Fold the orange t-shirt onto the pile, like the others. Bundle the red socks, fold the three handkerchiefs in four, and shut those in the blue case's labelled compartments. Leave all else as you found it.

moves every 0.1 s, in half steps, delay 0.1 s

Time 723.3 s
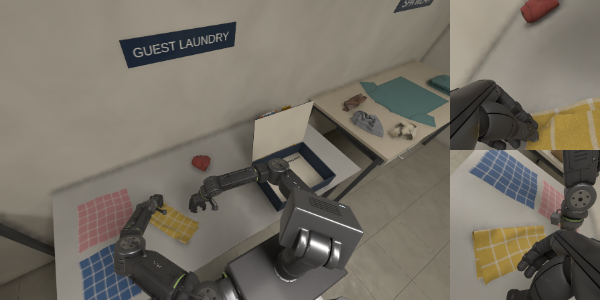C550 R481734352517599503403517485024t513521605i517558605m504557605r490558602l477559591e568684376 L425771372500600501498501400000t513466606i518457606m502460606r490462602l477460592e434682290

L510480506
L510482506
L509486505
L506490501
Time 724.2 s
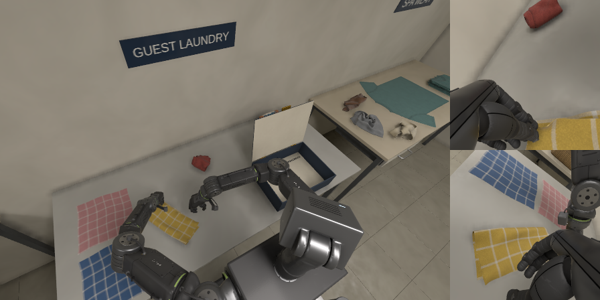C550 R481734352517599503403517485024t513521605i517558605m504557605r490558602l477559591e568684376 L426767374500600500498500400000t513466606i518457606m502460606r490462602l477460592e433679291

hold
L507502504
hold
hold
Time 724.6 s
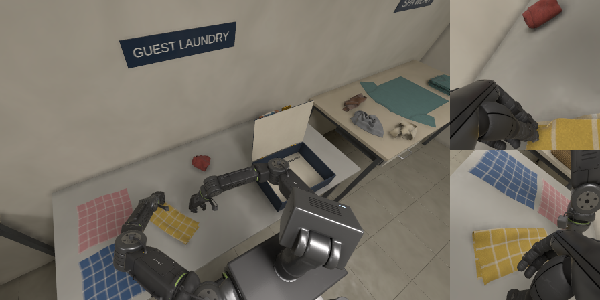C550 R481734352517599503403517485024t513521605i517558605m504557605r490558602l477559591e568684376 L427768375500600500498500400000t513466606i518457606m502460606r490462602l477460592e434680292

hold
Lt501482494
Lt500489497i499502499m501499500r499494501l499495501
Lt500505500i500490501m500488501r499487501l498486502
Lt500517499i499486500m500478500r498477501l499476500
Lt500519498i500481500m501481500r500483500l501481499
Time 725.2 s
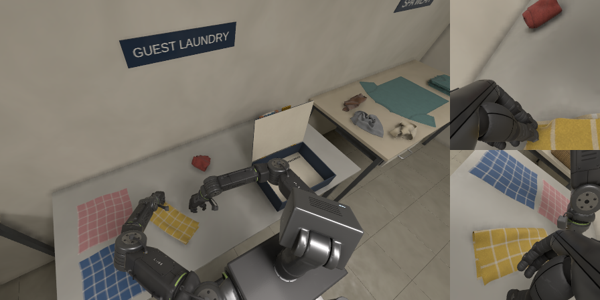C550 R481734352517599503403517485024t513521605i517558605m504557605r490558602l477559591e568684376 L427768375500600500498500400000t512467606i518454607m502455606r489454603l475452593e434680292

Li500485498m501486499r501490499
Lr502493499l502495499
Lt500503500i500497499
Lr500496500l500498500
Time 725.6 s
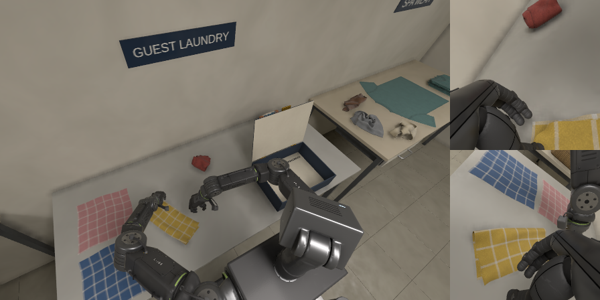C550 R481734352517599503403517485024t513521605i517558605m504557605r490558602l477559591e568684376 L427768375500600500498500400034t512484604i518437606m503438605r489440602l477437592e434680292

hold
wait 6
L500482493
L496466486e489470496
L490452481
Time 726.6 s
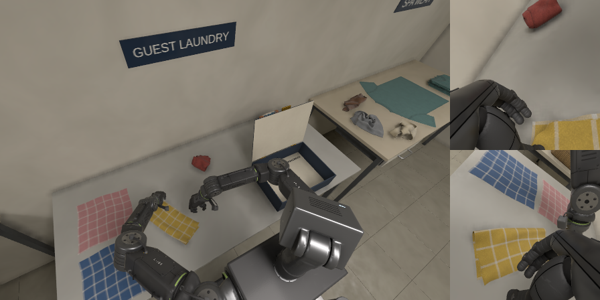C550 R481734352517599503403517485024t513521605i517558605m504557605r490558602l477559591e568684376 L427767375500600500498500400036t513485605i518437605m503437605r489436602l477435592e434679292

L489446475
L485442470497500501500e478466466
L482442467496498500500e478468457
L478444462493494500500e479476453
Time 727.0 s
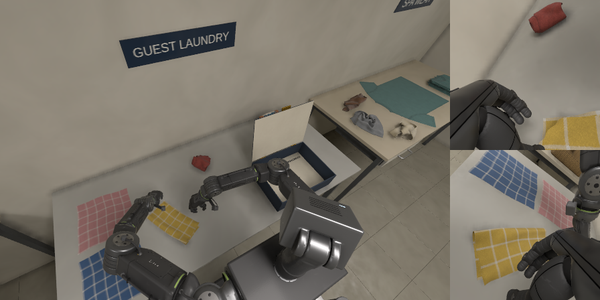C550 R481734352517599503403517485024t513521605i517558605m504557605r490558602l477559591e568684376 L424757371500600500498500400036t513485605i518437605m503437605r489436602l477435592e429670286

L477448456491492499500
L475452455491490499500
L477456456491492499500
L479464460491492499500e490490462
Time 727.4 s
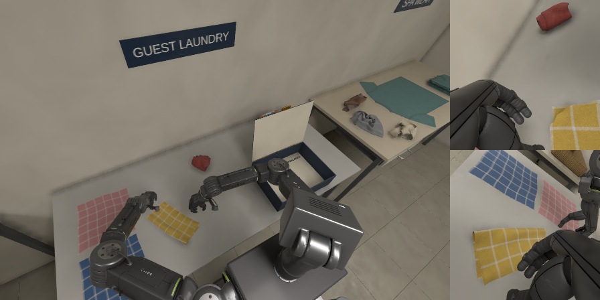C550 R481734352517599503403517485024t513521605i517558605m504557605r490558602l477559591e568684376 L419749363500600495503495400036t513485605i518437605m503437605r489436602l477435592e426665278

L482470467493494500500
L490480478
hold
L502494497
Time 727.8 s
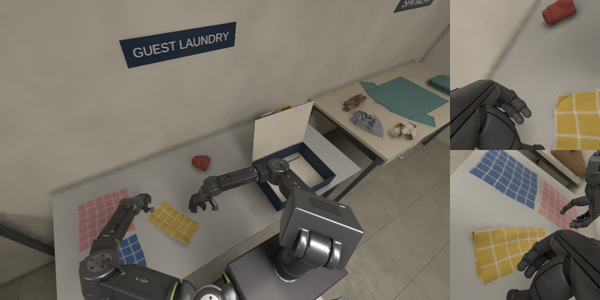C550 R481734352517599503403517485024t513521605i517558605m504557605r490558602l477559591e568684376 L416744358500600492507492401036t513485605i518437605m503437605r489436602l477435592e425664273

hold
hold
L504504500500492500500t500502500i500497500m500498500r500498500l500497500
L507512504500484500500t500503500m500497500r500497500e504508514
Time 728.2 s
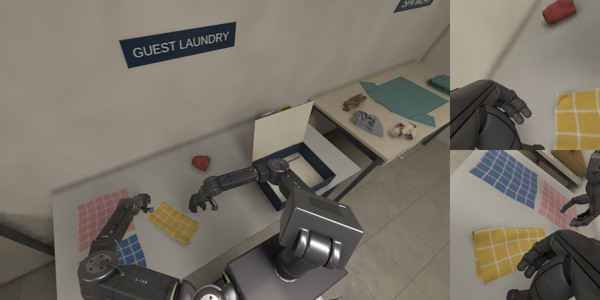C550 R481734352517599503403517485024t513521605i517558605m504557605r490558602l477559591e568684376 L415744358500600492507492401036t513485605i518437605m503437605r489436602l477435592e425663273

L508522509500474500500e505512515
L511528513502466501500e507514525
R503500499 L512532516502462501500e508516526
L512530516502460501500e509518528
